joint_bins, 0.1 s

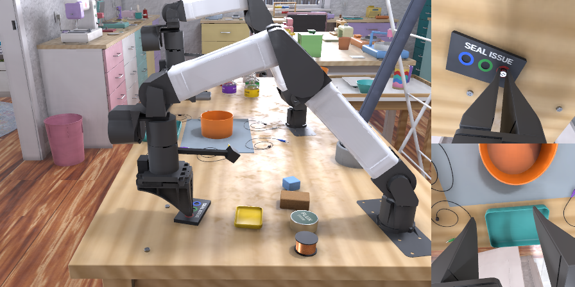R joints 0 27 72 83 89 2, 397 -296 118, -4 2 -100, 4 100 2, 75. L joints 12 43 68 70 90 -1, 455 215 21, -2 0 -100, 23 97 0, 9. Camera 503 937 449, -13 -92 -37, -99 14 -1

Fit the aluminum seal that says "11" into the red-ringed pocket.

128 128 128 128 128 128 255 128 128 128 128 128 128 12
